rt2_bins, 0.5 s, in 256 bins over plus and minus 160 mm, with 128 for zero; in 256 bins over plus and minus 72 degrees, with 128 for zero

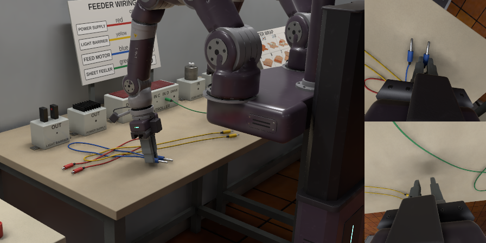R 455 -324 103, 0 1 -100, 1 -100 -1, 28. L 357 142 24, -19 -6 -98, -30 95 0, 13. Base. Camera -568 1139 613, 60 -73 -33, -77 -64 2

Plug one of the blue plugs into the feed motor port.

0 128 128 128 128 128 128 180 134 104 155 128 127 167 255 128 128 128
